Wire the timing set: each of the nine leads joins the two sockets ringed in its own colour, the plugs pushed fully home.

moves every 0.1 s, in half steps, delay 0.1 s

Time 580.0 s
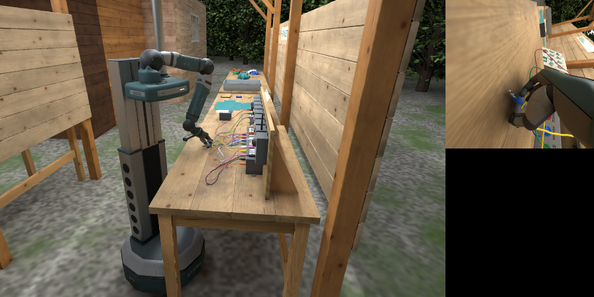C523 R481668648556582488521500598008t517531607i518564608m506544574e475541648

Ri501495500
Rt501502500i501495501
Ri500495500
Rt501499500i500499500
Rt500501499i500498499m500500499
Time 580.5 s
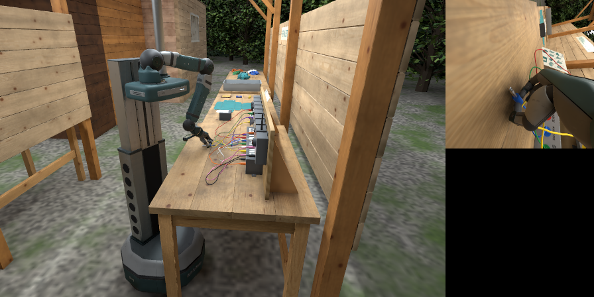C523 R481668648556582488521500598005t517532606i518560608m506544574e475541648

Rt501503498i501496498m500500497
Rt501504498
Rt501505498i501494498m500500497
Rt500504499m500500497
Rm500500497
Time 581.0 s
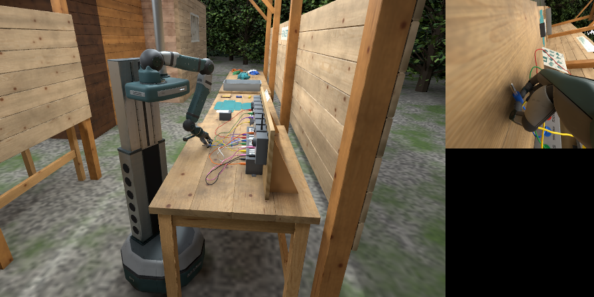C523 R481668648556582488521500598003t518534605i518560607m506544569e475541648

Rm500500497
R496504499t500504499m500500497
R485504505500496500500m500500497
R471504512499490501500
R463506515497486500500m500500497
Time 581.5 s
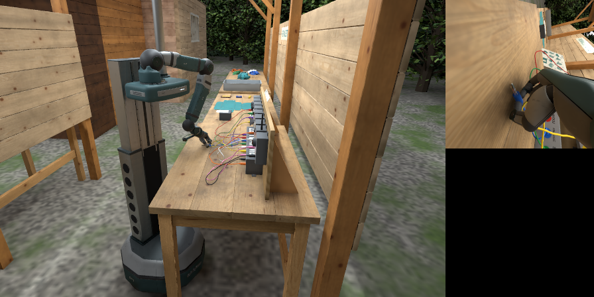C523 R478668649556582490518500598003t518534605i518559607m507544565e473542650

R460506515499486499500
R461506514500486500500
R465506512499488501500
R476506508
hold
